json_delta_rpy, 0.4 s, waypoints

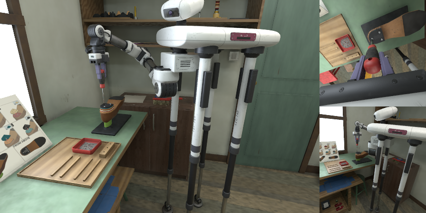R 561 -140 336, -3 1 -100, -59 -81 1, 32. Base. Camera 567 874 521, -30 -89 -35, -95 31 2

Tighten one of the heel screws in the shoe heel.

{"arm": {"position": {"x": 0.6, "y": -0.8, "z": -0.2}, "rotation": {"roll": 0.7, "pitch": 0.1, "yaw": 58.0}, "grip": 0.20}, "base": {"forward": 0.6, "left": 0.0, "turn_left": 0.0}}
